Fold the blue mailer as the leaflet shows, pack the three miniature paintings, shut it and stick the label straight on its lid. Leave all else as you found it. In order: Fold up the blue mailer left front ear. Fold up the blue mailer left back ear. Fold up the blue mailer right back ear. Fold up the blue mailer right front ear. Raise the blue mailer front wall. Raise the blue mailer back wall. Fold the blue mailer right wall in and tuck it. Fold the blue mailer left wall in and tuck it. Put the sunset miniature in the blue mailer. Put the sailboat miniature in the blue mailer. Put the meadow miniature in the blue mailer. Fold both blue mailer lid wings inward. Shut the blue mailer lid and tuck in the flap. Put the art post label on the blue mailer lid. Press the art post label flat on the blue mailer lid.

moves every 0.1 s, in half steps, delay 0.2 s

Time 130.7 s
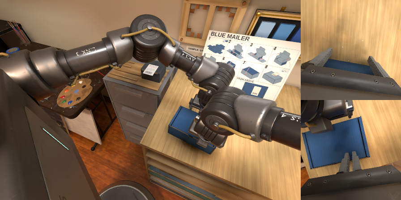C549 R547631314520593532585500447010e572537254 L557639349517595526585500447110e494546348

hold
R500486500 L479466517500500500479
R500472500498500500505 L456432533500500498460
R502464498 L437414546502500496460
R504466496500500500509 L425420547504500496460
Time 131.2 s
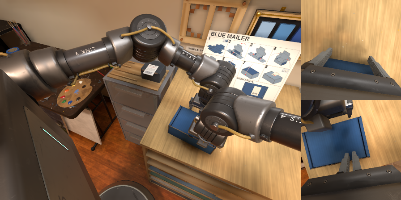C549 R547630313520592532585500447010e572536254 L556637349516595526585501447110e493545349

R508470493e503472484 L421430547506500496465
R515472491500500500503 L419438549506500496470
R514474493 L417448551501498488500
R508476495500500500503 L414456555493496480497e380466590
R506478496 L414464559484492469500
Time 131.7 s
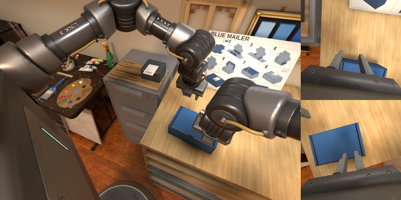C549 R549622312520593532585500447022e572529251 L539619361520593530585499447040e477529367

R506480496500500500503 L414470561478492463500
R508480497 L414474561474490460500
R506482496 L416476559474492460496
R506484494 L416480561477492458500
R506486494 L416484561475490456500e286568524
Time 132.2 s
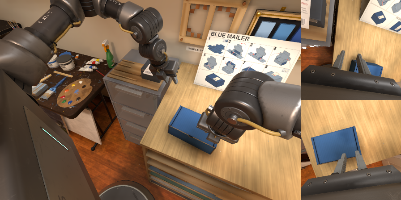C549 R551617311520593532585500447028e573525247 L518610375542588520584470454037e439528391

L414492563473490454500
R502496500500500500503 L416498561471490450496
L414506563469488448500
L416508565469488448500
R500500498 L416510563471490450500
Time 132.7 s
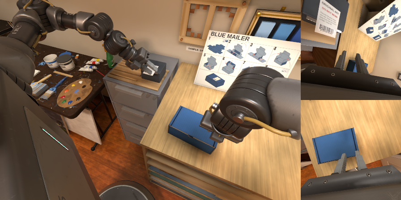C549 R553614310520593532585500447028e573524246 L497607390572569506568432471029e387546395

L420508559473490452497
L431508550479490459500
L447508539482492467500
L471504522489496479500
hold
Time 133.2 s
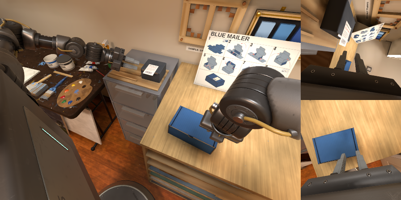C549 R552614310520593532585500447031e573524246 L477608405593536502536407496026e359556383

hold
L502500498
hold
hold
L518530501501500490500
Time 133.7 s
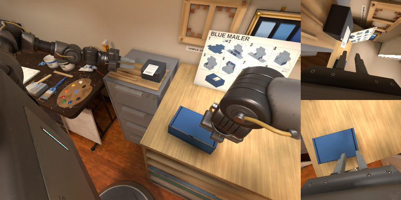C549 R553614310520593532585500447031e573524246 L473609407596528502528404500026e357556382

L538558502501500482500
L546570501499500484500e583538543
L546558503499498490500
L540534501500498494500
L536518498
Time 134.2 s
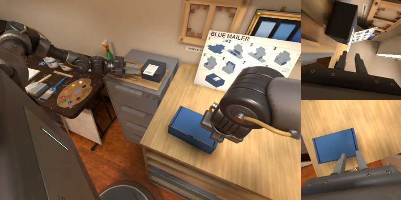C549 R553614311520593532585500447031e573524246 L480619408598519502519402501026e367561388

L530506500
L526504500
L516504499
L508500501500500500474
hold
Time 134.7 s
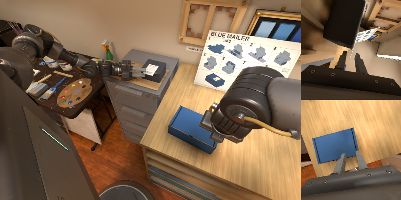C549 R553614310520593532585500447031e573524246 L488623408599517502517401501026e377566391

L498498500
hold
hold
hold
hold
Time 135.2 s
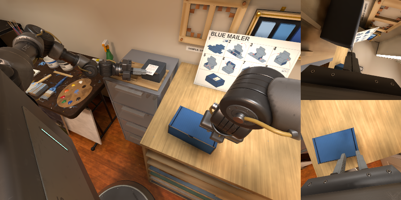C549 R553614310520593532585500447031e573524246 L488622408599516502516401500000e378566392

L498500500
L498492500
L498478500
L498462500
L498448498
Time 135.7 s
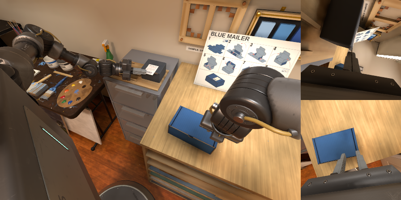C549 R553614310520593532585500447031e573524246 L488621408599517502517401500000e377566392

L503440492
L524458463500502502500
R502500502500496500500 L547480431
R504502506502476500500 L562496408500502502500e541504517
R505504510502452500500 L562502404
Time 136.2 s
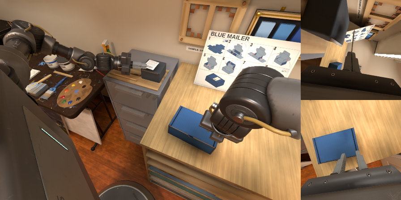C549 R552614310520593532585500447031e573524246 L491610404598517502517402500000e372561390

R505504512504438500500 L562500404500502504500
R505504512504434502500 L562502404500502506500
R503504514504434502500e523520459 L560502404500502506500
R503504514504434502500e516516469 L560504404500502506500
R505504516504434500500e511514479 L558504406499502508500
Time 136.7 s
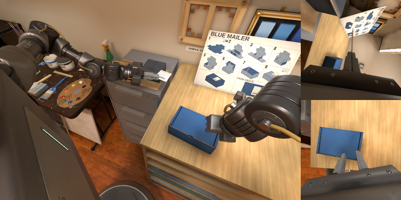C549 R554615313504592539599501488031e578528237 L506611380598521501521402500000e385564394

R505506514504434500503e507514488 L558504406501502508500e596520508
R505504514506434500500e502510498 L558504404501502510500e604516505
R505504512504434502500 L558506404499502512500e610516499
R505504514504434502500 L558508404499500512500e615514493
R505504516504436500500 L556512405501502512500
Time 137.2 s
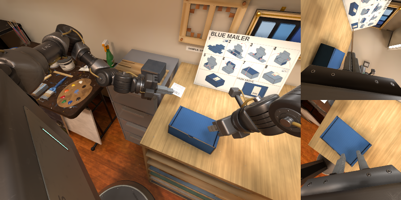C549 R555616317481591538590501543034e581531233 L521612356596528499528404500000e407569397

R503506516504434500500 L556518405511506515500
R503504514504438500500 L554522405521510515500
R501500508504460500500 L550524409527512516500e627484464
R502500502502484500500 L546524415527514514500e621472460
L539520428523512512500e605468459
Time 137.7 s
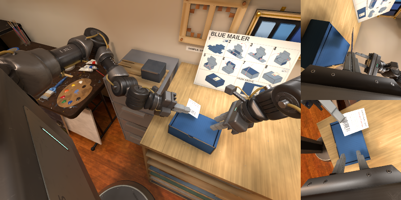C549 R556617321462589525555500583034e577531242 L535616333592539498539408490000e436571393

L528518442517508511500e583468463
L514512469510504507500e550480475
L505504490
hold
hold
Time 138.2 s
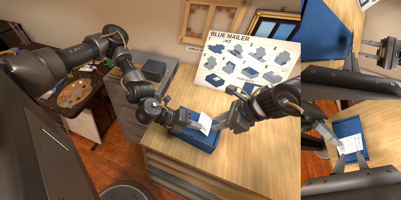C549 R556617320461589524552500585034e576531244 L543620319588547498544415473000e459565384

hold
L500500498
hold
R500500498
hold
